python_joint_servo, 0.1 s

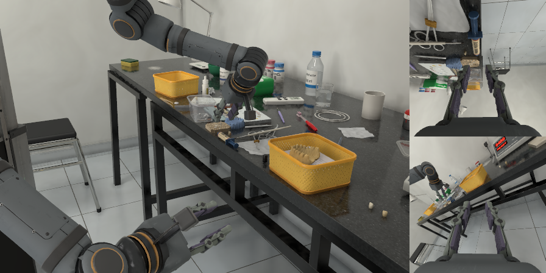R joints -8 -2 61 96 -66 -87, 390 14 67, 38 92 -13, 68 -37 -64, 34. L joints -10 35 84 5 -101 -50, 260 533 82, -44 48 -76, -74 -68 0, 34. Torso joints 868. Camera 566 -538 440, -30 88 -36, 95 32 -1
right.servo_j([-0.132, -0.043, 1.068, 1.668, -1.157, -1.512])
right.gripper.move(0.034)
left.servo_j([-0.180, 0.610, 1.468, 0.086, -1.766, -0.869])
left.gripper.move(0.034)
torso.move(0.868)

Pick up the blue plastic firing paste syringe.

left.servo_j([-0.169, 0.596, 1.397, 0.070, -1.706, -0.879])
left.gripper.move(0.030)
